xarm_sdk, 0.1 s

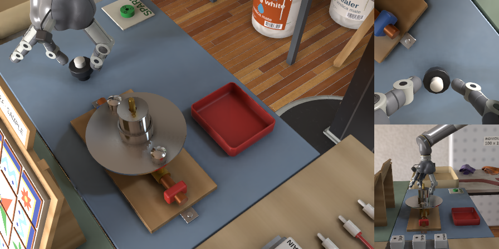R 692 -332 896, 0 0 -100, 65 -76 0, 48, tips 0 -37 175, 30 120 161, 0 34 178, -30 120 161. Camera 890 298 1515, -36 -47 -80, -80 60 0
arm.set_servo_cartesian([691.9, -332.3, 896.2, -180.0, -0.1, 40.7])
arm.set_gripper_position(270)
arm.move_thumb(0.0, -37.2, 175.3)
arm.move_index(30.3, 119.8, 161.4)
arm.move_middle(0.0, 34.5, 178.0)
arm.move_ring(-30.3, 119.9, 161.3)

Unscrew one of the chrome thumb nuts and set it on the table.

arm.set_servo_cartesian([697.3, -313.8, 939.1, -179.9, -0.1, 41.2])
arm.set_gripper_position(204)
arm.move_thumb(0.0, -29.2, 174.3)
arm.move_index(30.3, 122.8, 158.4)
arm.move_middle(0.0, 21.5, 175.0)
arm.move_ring(-30.3, 122.9, 158.3)
